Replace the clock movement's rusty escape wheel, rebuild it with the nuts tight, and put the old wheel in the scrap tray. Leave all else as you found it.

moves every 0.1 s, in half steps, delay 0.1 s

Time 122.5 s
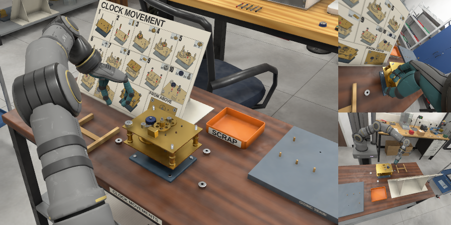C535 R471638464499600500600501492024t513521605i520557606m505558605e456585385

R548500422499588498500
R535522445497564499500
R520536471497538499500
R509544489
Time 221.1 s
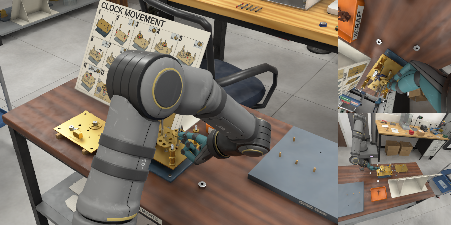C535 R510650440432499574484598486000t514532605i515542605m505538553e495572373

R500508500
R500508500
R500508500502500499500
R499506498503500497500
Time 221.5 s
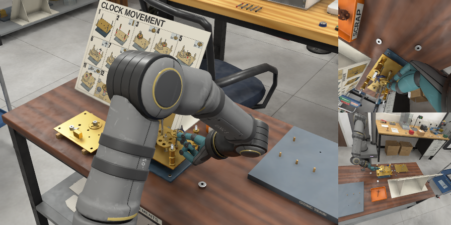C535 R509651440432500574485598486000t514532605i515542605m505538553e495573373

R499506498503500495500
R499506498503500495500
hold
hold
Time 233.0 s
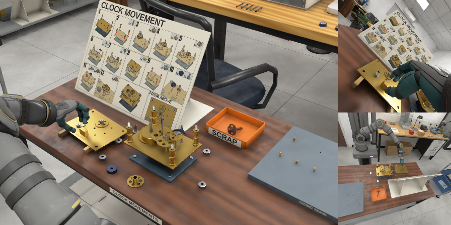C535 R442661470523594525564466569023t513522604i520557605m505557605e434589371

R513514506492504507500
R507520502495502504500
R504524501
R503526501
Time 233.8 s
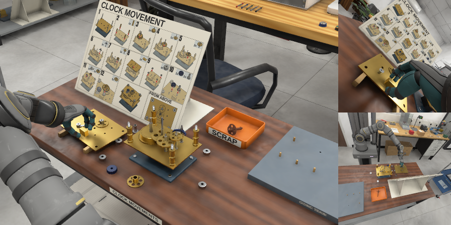C535 R444667471518597518568474569022t513523604i520557605m505557605e437591376

hold
hold
Rt500503501i500496500m500495500
hold
Rt500503500i500495500m500495500
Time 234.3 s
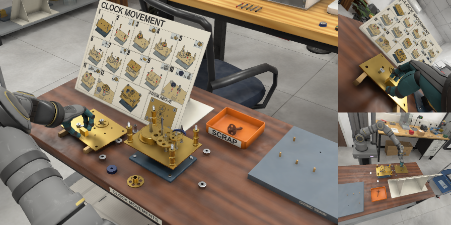C535 R444667471518597518568474569016t512526604i520555605m506555605e437591376

Rt500504500i500501500m500501500
Rt500504500
hold
Rt500499500i500499500m500499500
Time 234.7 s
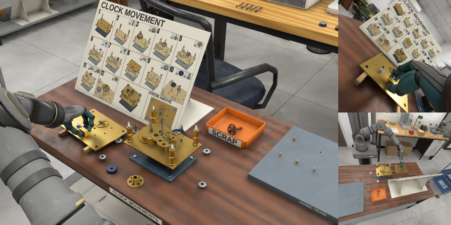C535 R444668471518597518568474569012t513530604i520555605m506555605e437591376

Rt501506498i499495499m500495498
Rt502514494i499490497m499491496
Rt503521491i498488496m499489495
R504502501502500499500
R504500499508500493500
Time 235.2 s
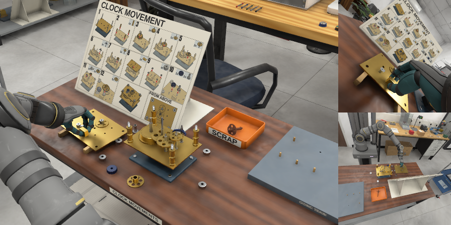C535 R444668471518597518568474569008t513532603i520553605m505553604e437591376

R504498499514500485500
R501494497517500482500
R502490499517500482500
R502484499
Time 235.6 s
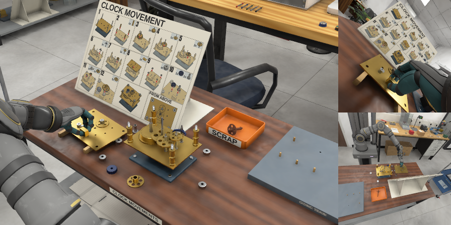C535 R444668471525594525566465567008t513533603i519553605m505553605e433593374

R502478499
R501480497t502518492m500489495
hold
R502488499
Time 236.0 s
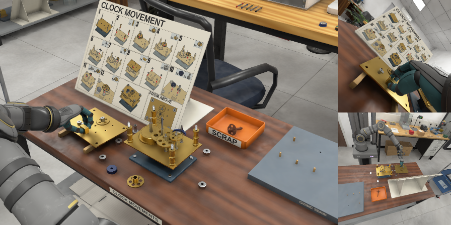C535 R444665471528592528564460565008t513533603i519554605m506554605e432594372

R502492499
R502492499504500499500
hold
hold
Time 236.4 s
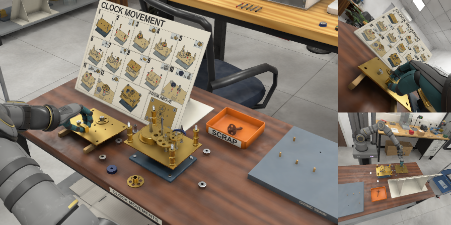C535 R444665471528592529564460565008t512533603i519554605m506554605e432593372

hold
R502484499
R502472499
R502460499
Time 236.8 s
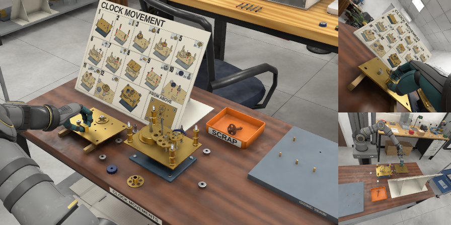C535 R444664471528591529564459565009t512533603i519554605m506554605e432593371

R501460497
R501470497
hold
hold
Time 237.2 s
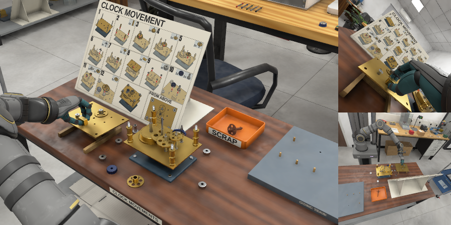C535 R444659471528591529564459565009t512533603i519554605m506554606e433590370

hold
R509480495
R518462490
R528442483501498497500
R536428476
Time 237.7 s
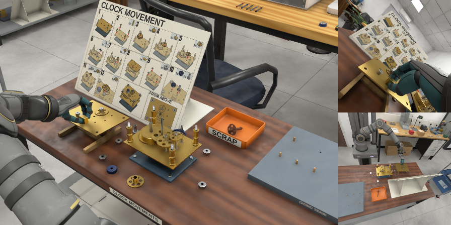C535 R446655470528591529564459565009t512533603i519554605m506554606e435586368

R545412471501498497500
R556402465504498499500t503517493m498487494
R576412455504496499500
R595434442504496499500
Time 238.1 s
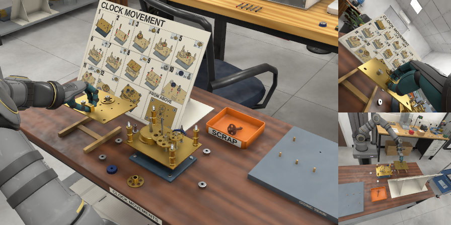C535 R452643466529591530563458566009t512533603i519554605m506554606e439578363

R608464432504496501500e564440438
R615484427507498502500
R613496428507498502500
R608498432505498503500
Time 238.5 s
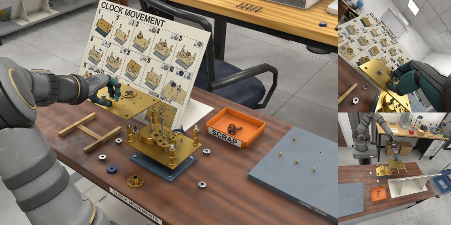C535 R471634454527590534561456566009t512533603i519554605m504554606e454565349

R594500440
R582504449503498501500
R565504460e668494493
R549500470504498501500e634508491
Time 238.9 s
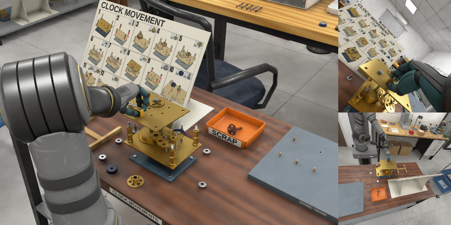C535 R486635445525590536561457566009t512532603i519554605m504553606e473560346

R530494482e572508490
Re534506493
hold
hold
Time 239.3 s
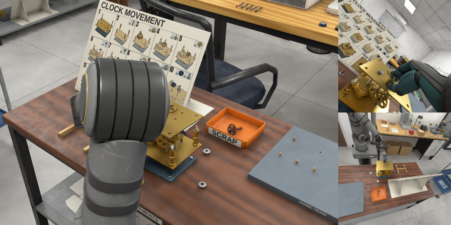C535 R492635442524590537561456566009t512532603i519554605m504553605e491561344

R502496499
hold
hold
R501500497502496499500
R501500497504494499500
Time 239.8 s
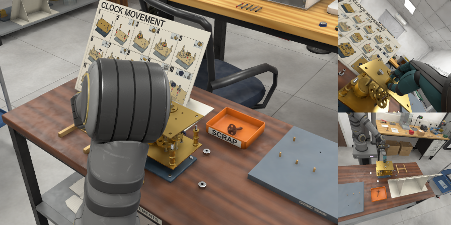C535 R492635442524590537561456566009t512532603i519554605m504553605e491561344

R503502497504492499500
R503502497504492501500
hold
R502500499502494499500
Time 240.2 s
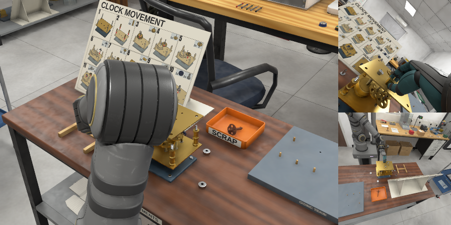C535 R492636441523589540558455568009t512532603i519554605m504553605e494562343

R502498499502496499500
hold
Rt501517493m501489494
hold
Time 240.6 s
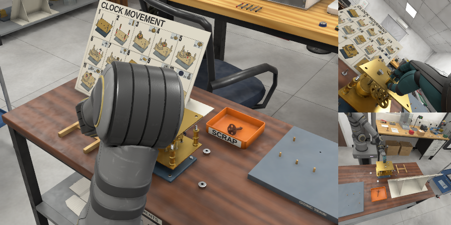C535 R492636441522589540557455569009t512532603i519554605m504553605e495562343

hold
R500498500
R500502500502502499500
R500506500
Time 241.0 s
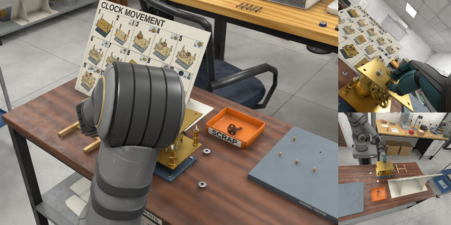C535 R492636441522589540557455569009t512532603i519554605m506554606e494562343

R500508500
R502508499
R502510499
R502510499e483498507
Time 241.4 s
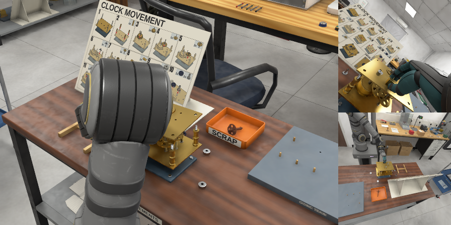C535 R492638441522589541557455568009t511532603i519553605m506553605e491561344

R502494499e504500499
Rt504518492e511502496
hold
hold
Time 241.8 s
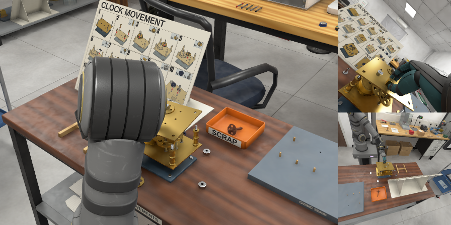C535 R492638441522589541557454568009t511531604i519552605m506553605e490561344

hold
hold
R500494500
R500492500
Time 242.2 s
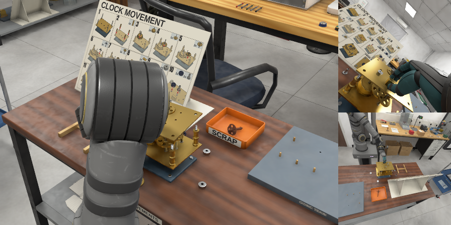C535 R492638441522589541557455568009t512531603i519552605m506553605e491561344

R502490499
R501490497
R501486497
R501484497
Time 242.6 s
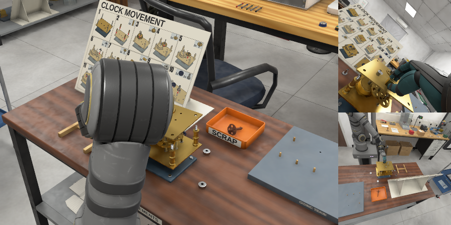C535 R492637441522589541557455568009t512531603i519553605m506553605e492561344

R502486499
hold
hold
hold
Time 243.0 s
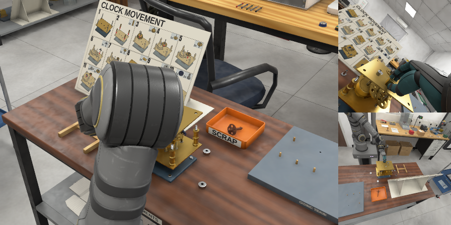C535 R492636441522589540557455568009t512531603i519553605m506553605e494561343

R500494500503502503500
R502494499504504507500
R503492501505504509500
R503492501505504509500
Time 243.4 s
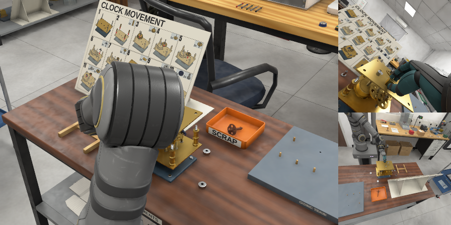C535 R492635441521589541559455567009t512531603i519553605m506553605e495562343

hold
R502496499
hold
hold
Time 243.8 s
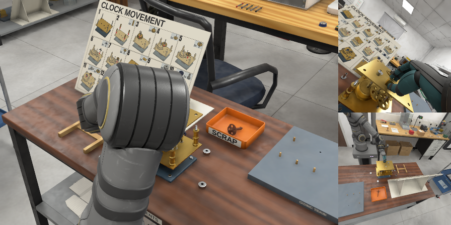C535 R492635442518589542562457566009t512532603i519553605m506553605e496562342

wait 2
R501500497
R501502497
R501506497501500497500
R502508499
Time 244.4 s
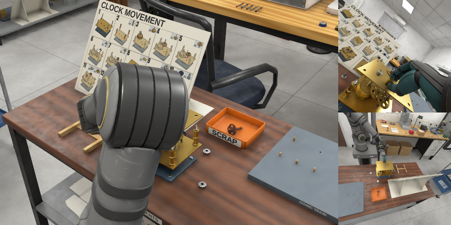C535 R492636441518589542562457566009t512532603i519553605m506553605e495562343

R502510499e488498508
R502510499
R501510497502500499500
R501510497
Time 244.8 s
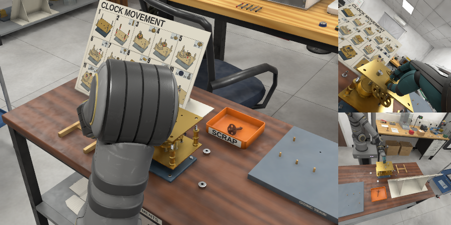C535 R492638442518589542562456566009t512532603i519553605m506553605e493561344

R501510497
R502510499
hold
hold
